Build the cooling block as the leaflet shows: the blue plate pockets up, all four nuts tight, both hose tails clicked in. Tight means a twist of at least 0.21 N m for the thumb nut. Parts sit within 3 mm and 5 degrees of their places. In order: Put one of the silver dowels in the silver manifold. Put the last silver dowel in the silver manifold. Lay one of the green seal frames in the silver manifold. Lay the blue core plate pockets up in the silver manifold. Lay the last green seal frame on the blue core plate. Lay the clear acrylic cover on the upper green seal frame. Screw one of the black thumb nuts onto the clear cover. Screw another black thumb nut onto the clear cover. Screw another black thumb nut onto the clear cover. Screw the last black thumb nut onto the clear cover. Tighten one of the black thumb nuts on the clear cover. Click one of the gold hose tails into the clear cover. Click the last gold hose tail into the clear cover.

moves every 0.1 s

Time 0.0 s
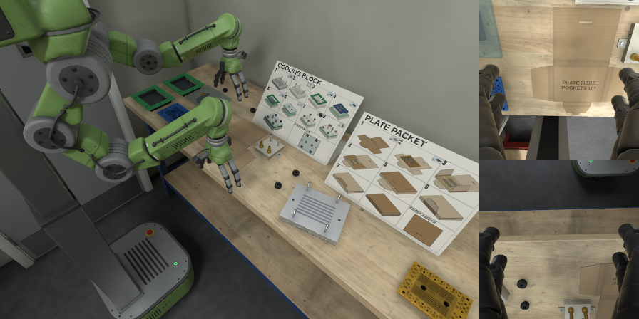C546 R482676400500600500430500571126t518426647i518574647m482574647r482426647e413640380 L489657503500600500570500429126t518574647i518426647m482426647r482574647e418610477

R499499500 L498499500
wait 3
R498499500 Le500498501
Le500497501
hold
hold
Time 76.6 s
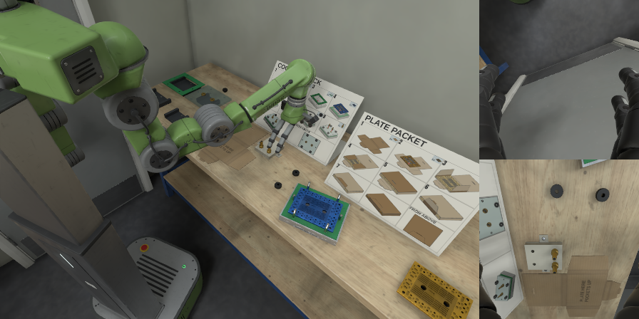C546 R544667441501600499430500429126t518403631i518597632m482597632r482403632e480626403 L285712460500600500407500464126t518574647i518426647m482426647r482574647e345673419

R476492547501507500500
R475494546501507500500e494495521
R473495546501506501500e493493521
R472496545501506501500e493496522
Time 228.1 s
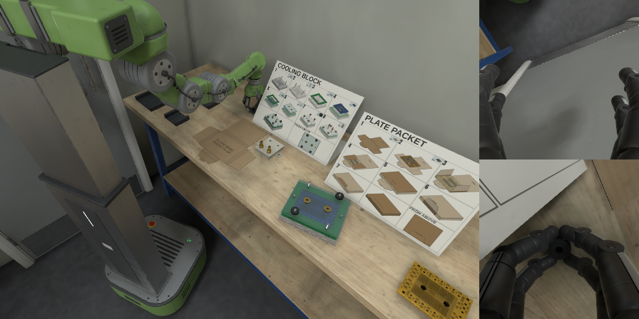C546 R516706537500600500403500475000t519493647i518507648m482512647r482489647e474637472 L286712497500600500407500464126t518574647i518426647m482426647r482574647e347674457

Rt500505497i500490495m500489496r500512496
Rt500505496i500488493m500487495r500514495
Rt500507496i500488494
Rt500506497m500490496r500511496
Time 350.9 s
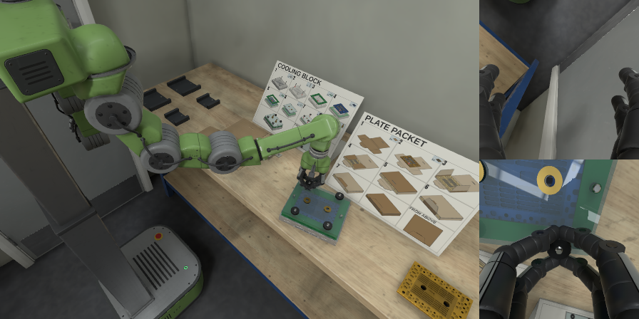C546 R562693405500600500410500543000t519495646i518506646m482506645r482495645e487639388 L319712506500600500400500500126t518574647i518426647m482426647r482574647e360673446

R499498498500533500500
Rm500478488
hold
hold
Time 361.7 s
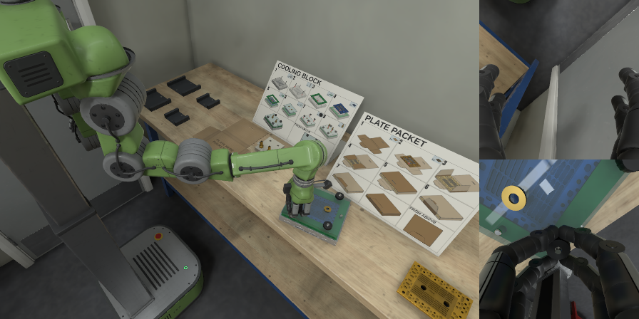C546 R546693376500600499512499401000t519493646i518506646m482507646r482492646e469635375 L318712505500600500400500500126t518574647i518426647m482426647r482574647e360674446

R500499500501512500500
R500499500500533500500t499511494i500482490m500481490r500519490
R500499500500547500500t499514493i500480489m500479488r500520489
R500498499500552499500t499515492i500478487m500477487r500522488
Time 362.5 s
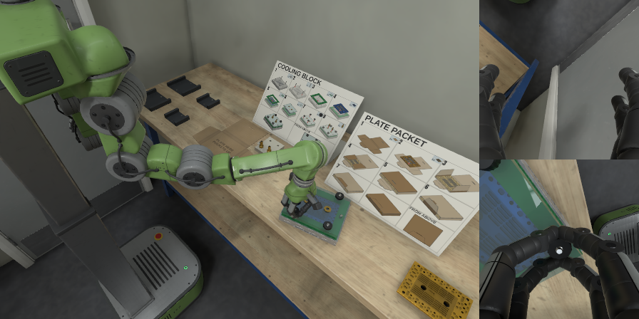C546 R545693376500600500407500463000t519494646i518505645m482502645r482497645e469641375 L318712506500600500400500500126t518574647i518426647m482426647r482574647e360674446

R500499499500553500500
R500498499500553500500
R500498499500552500500
R500499499500552500500
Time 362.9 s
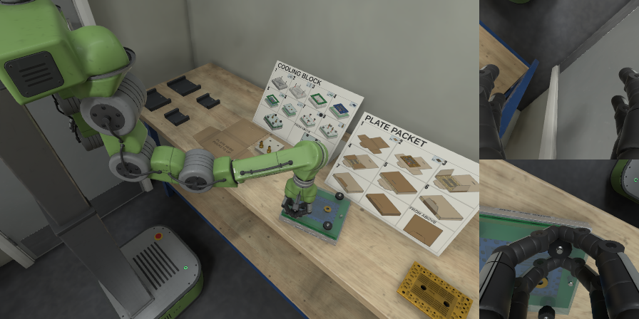C546 R546693376500600500409500542000t519494646i518505645m482503645r482497644e470645375 L319712506500600500400500500126t518574647i518426647m482426647r482574647e360674446

R500499499500551500500
R500498499500552500500
R500498499500552500500
R500498499500552500500t499513493
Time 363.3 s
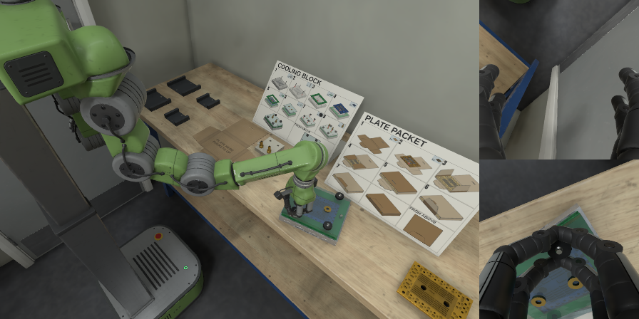C546 R545693376500600500466499594000t519496645i518502645m482504645r482498644e471649375 L319712506500600500400500500126t518574647i518426647m482426647r482574647e360674446

R500498499500552500500
R500498499500552500500
R500499499500552500500i500482489
R500499499500553500500m500474486
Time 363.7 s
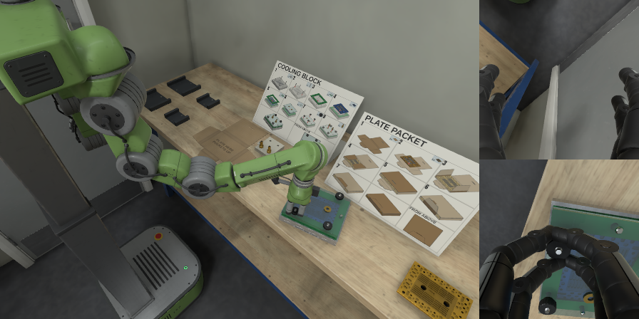C546 R545693376500600500542499591000t519490647i518498643m482509647r482501643e471652375 L318712506500600500400500500126t518574647i518426647m482426647r482574647e360674446

R500498499500545501500t500520490i500486491r500514491
R501499500500531501500
R500500500500496500500
hold
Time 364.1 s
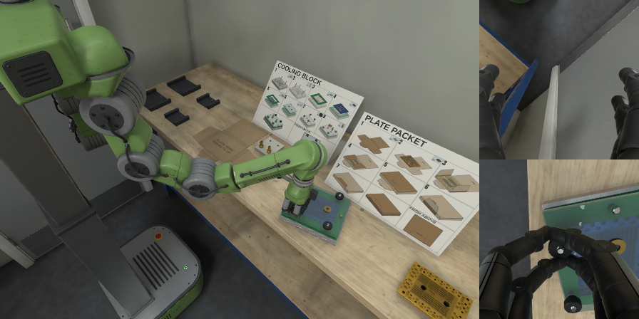C546 R545693376500600500560500580000t518487648i518496642m482510648r482502643e472653375 L318712505500600500400500500126t518574647i518426647m482426647r482574647e360674446

hold
hold
Rm500471484
R500501500500498500500
R500501500500482500500
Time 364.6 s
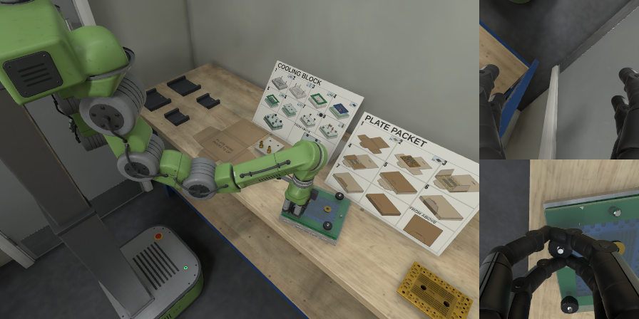C546 R545693376500600500558499581000t518488648i518496642m482510648r482502643e472653375 L318712505500600500400500500126t518574647i518426647m482426647r482574647e360674446

R500501500500464500500
R500501500500455500500
R499501499500453500500
R499501499500453500500
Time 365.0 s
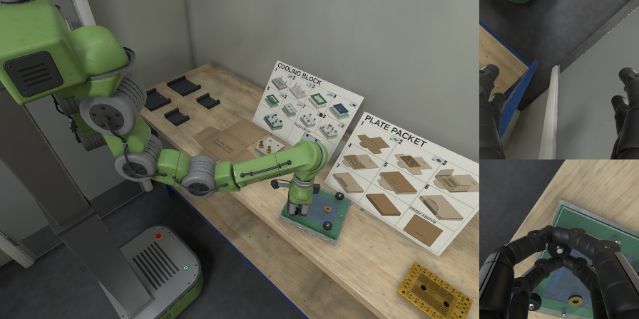C546 R545692376500600501501499600000t519490648i518499643m482505646r482499644e471651375 L318712505500600500400500500126t518574647i518426647m482426647r482574647e360674446

R499501499499454500500m500476486
R499501499499470499500
R499501499500489499500m500478487
hold
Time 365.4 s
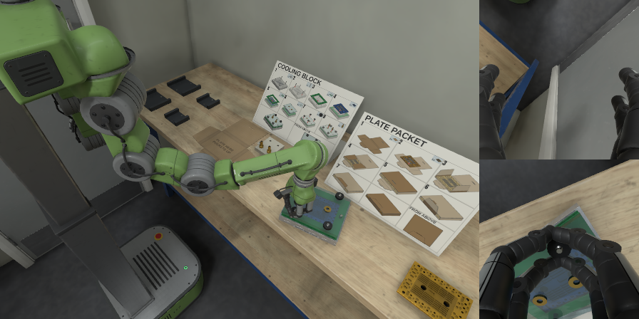C546 R545692376500600500457500590000t519491648i518499642m482504646r482498644e471649375 L318712506500600500400500500126t518574647i518426647m482426647r482574647e360674446

hold
R499501499500482500500
R499501499500468500500
R499501499500477500500
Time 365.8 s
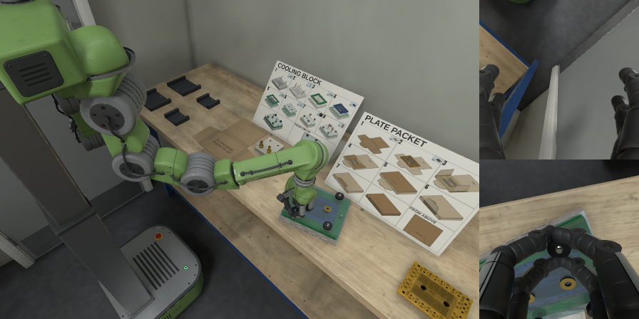C546 R545692376499600500437499578000t519491647i518499643m482503646r482498644e471648375 L318712506500600500400500500126t518574647i518426647m482426647r482574647e360674446

hold
hold
hold
R499501499500482500500
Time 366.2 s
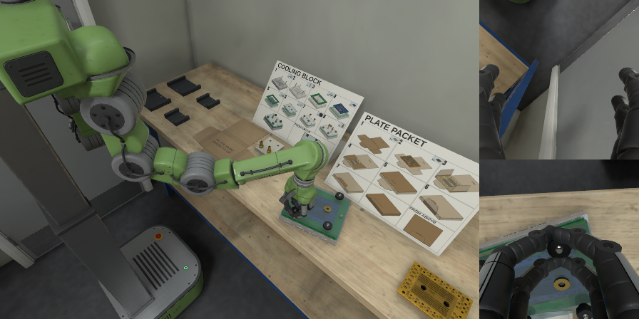C546 R545692376499600500432500573000t519491647i518499643m482503646r482498644e471648375 L318712506500600500400500500126t518574647i518426647m482426647r482574647e360674446

R499501499500468500500
R499501499500477500500
R499501499500492500500
hold
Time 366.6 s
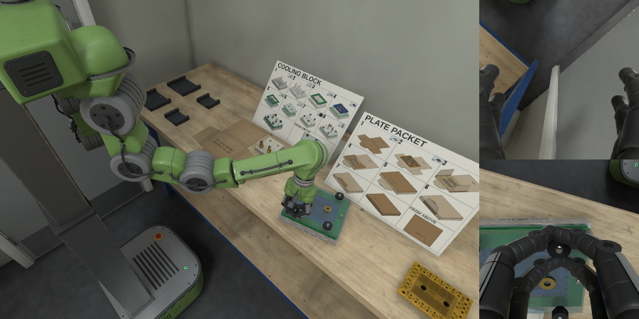C546 R545692376499600500412500548000t519491647i518499643m482503646r482498644e471647375 L318712506500600500400500500126t518574647i518426647m482426647r482574647e360674446

hold
R499499499t500517491i500487493m500481489r500516491
R499498499500504500500t500507495i500499499m500494495r500504497
R499498499500524500500t500496498i500513503m500509500r500490501
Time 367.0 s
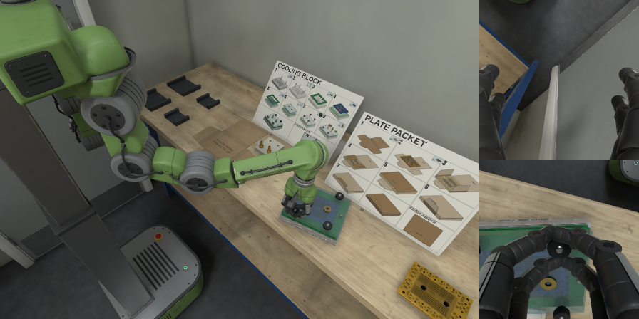C546 R545693376499600500416499554000t519490647i518500642m482504645r482498644e471647375 L319712506500600500400500500126t518574647i518426647m482426647r482574647e360674446

R499498499500545500500t500492499i500518504m500515501r500484502
R499497499500554499500i500521505m500516501r500482503
R498498500500556499500i500521505m500515502r500483504
R498499501500556500500r500494502
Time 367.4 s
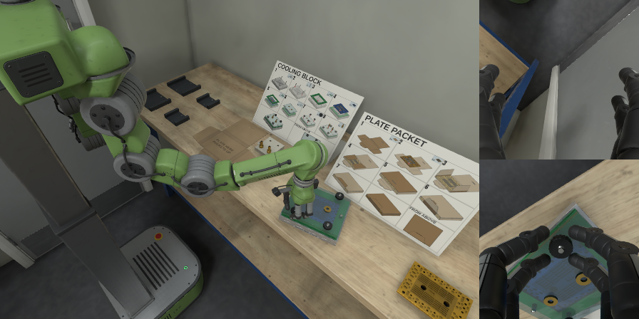C546 R545692376500600500482500598022t519482646i518521647m482520647r482480647e471650375 L318712505500600500400500500126t518574647i518426647m482426647r482574647e360674446

R499499500501556500500i500502500m500501500r500500501
R500499499500556500500i500496499m500497500r500503499
R500500499500556500500
R500500500500556500500e502503500
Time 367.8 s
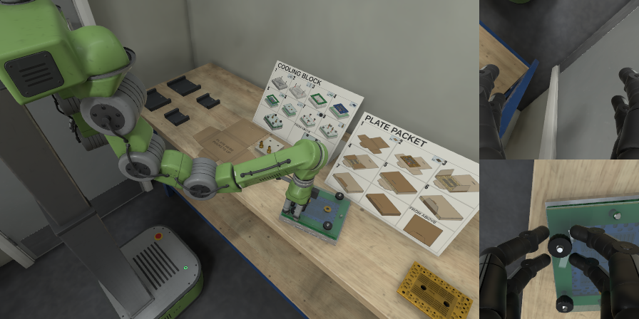C546 R545692376500600500562500578021t519482646i518519647m482519647r482482646e472654375 L319712506500600500400500500126t518574647i518426647m482426647r482574647e360674446

R499499500500556500500
R498499500500555500500i500499500e500500500
R499499499500556499500e499499500
R499499499500556499500
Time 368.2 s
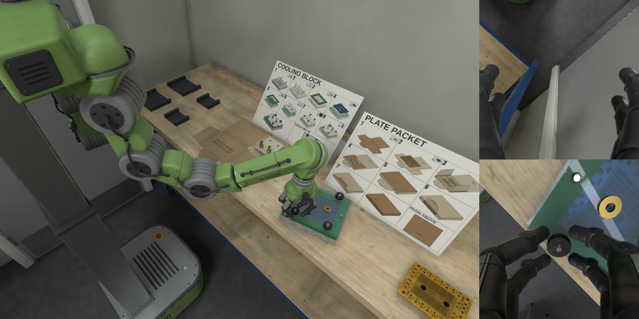C546 R545692376500600500600500504020t519482646i518518647m482518647r482482646e472654375 L319712506500600500400500500126t518574647i518426647m482426647r482574647e360673446

R499500499501556500500e500500500 Le500501500
R500499500501555500500
R499499499500552500500
R499499499500533500500
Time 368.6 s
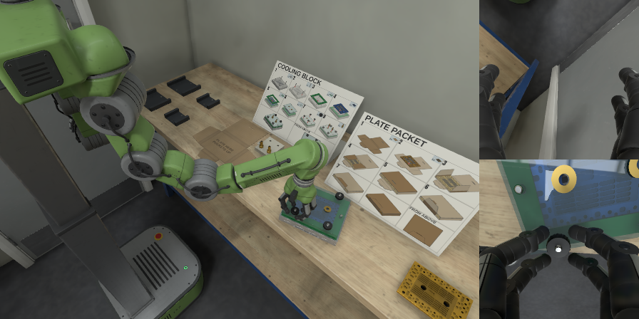C546 R545692376500600500574500432020t519482646i518518647m482518647r482482646e473655375 L319712505500600500400500500126t518574647i518426647m482426647r482574647e360674446

hold
hold
R499499500
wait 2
Rt500504500i500495500m500495500r500504500
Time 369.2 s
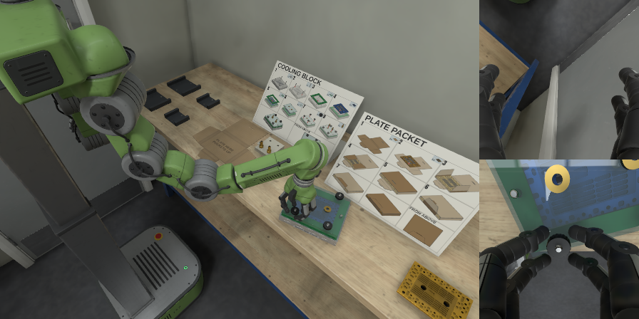C546 R545692376500600500571500430020t519482646i518518647m482518647r482482646e473655375 L319712506500600500400500500126t518574647i518426647m482426647r482574647e360674446

R499499500
Rt500504500i500495500m500495500
Rt500504500i500495500m500494500r500504500
Rt500504500i500495500m500495500r500504500
